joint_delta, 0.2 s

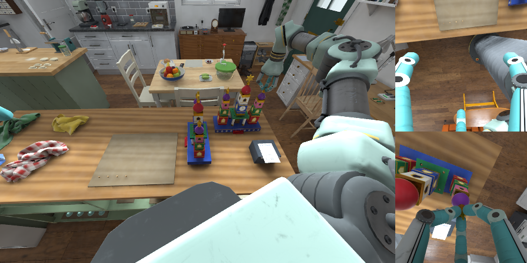R joints 112 59 -123 49 -109 103 -103, 509 -635 286, 1 -8 -100, -55 -83 6, 7, tips 0 -9 144, 11 6 145, -12 7 144. L joints 136 49 -94 104 -109 144 -85, 371 259 532, 0 0 -100, 0 -100 0, 142, tips 0 82 147, 71 -41 147, -71 -41 147. Torso joints 500. Base. Head -26 49. Camera 96 -35 671, 58 -28 -76, -44 -90 0

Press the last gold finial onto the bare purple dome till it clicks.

R492499503496504494500541t500535469i458475451m541476453 L500500500499500500500500 B500500500 E501500
